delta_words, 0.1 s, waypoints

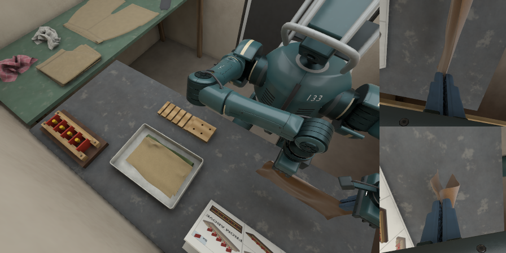R 251 573 181, 0 100 1, 57 -1 82, 3. L 411 571 64, -1 100 0, 57 0 82, 3. Base. Camera 1576, -3 87 49, 100 4 0

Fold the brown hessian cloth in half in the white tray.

R right 0 tipnear 1 open 3 L right 0 tipaway 0 open 3 B500452501
